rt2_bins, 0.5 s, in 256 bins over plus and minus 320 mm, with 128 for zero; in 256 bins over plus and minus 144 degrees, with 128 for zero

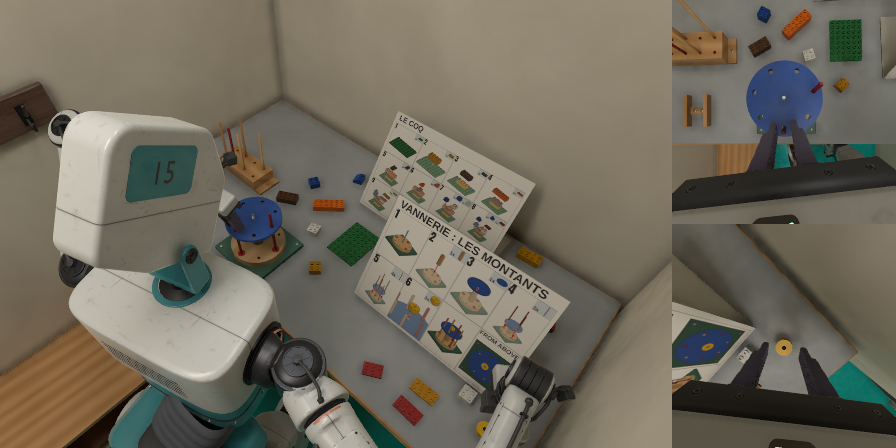R 198 -590 827, 0 0 -100, -95 -32 0, 56. L 347 127 938, 27 -4 -96, -16 -99 0, 25. Base. Camera -184 -427 1812, 57 28 -77, 45 -89 0

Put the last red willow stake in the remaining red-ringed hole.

0 128 128 128 128 128 128 143 138 136 160 131 131 131 206 128 128 128
